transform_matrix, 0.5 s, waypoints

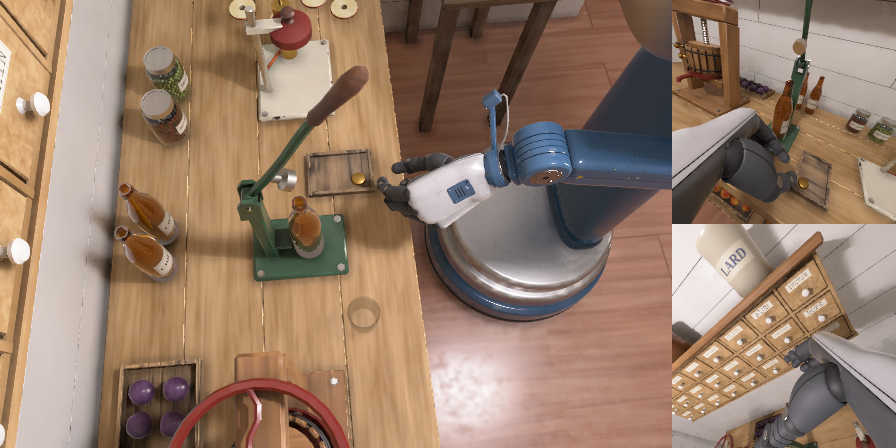R 666 -111 778, 22 92 -33, 95 -28 -14, 136, tips 21 -15 175, 30 148 177, 6 149 178, -18 150 173, -40 147 146. L 509 174 123, 48 -54 -69, -75 -67 0, 6, tips 22 -46 176, 22 -86 178, 9 -62 106, -14 -57 94, -30 -55 84. Camera 618 623 1046, 1 -36 -93, -100 8 -4
right matrix: 0.224 0.950 0.218 0.666 0.282 -0.277 0.919 -0.111 0.933 -0.144 -0.330 0.778; gripper: 0.136; thumb: 0.021 -0.015 0.175; index: 0.030 0.148 0.177; middle: 0.006 0.149 0.178; ring: -0.018 0.150 0.173; little: -0.040 0.147 0.146
left matrix: 0.461 -0.747 0.479 0.509 -0.518 -0.665 -0.538 0.174 0.720 0.000 -0.694 0.123; gripper: 0.006; thumb: 0.022 -0.046 0.176; index: 0.022 -0.086 0.178; middle: 0.009 -0.062 0.106; ring: -0.014 -0.057 0.094; little: -0.030 -0.055 0.084

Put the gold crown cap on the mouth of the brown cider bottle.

right matrix: 0.223 0.950 0.218 0.666 0.283 -0.277 0.918 -0.110 0.933 -0.143 -0.331 0.778
left matrix: 0.537 -0.710 0.456 0.533 -0.544 -0.704 -0.456 0.137 0.645 -0.003 -0.764 0.056; index: 0.021 -0.086 0.178; little: -0.029 -0.055 0.084
